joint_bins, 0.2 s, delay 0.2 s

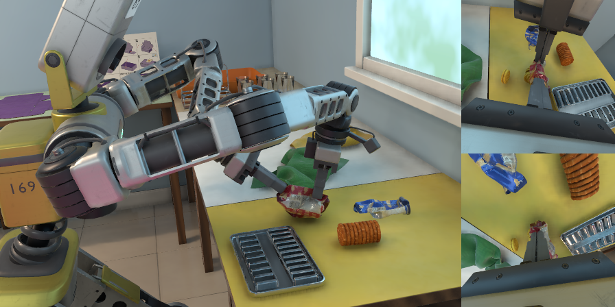R joints 106 11 -111 63 -56 86 67, 504 -50 67, -19 8 -98, -37 -93 0, 1. L joints 109 18 -112 128 38 -72 105, 427 -23 80, 74 -29 -60, -37 -93 0, 0. Torso joints 238. Base. Camera 194 -941 514, 13 93 -35, 98 -17 -7

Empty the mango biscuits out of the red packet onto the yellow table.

130 129 129 128 129 130 128 10 132 127 125 128 130 131 131 8 127 128 128 128
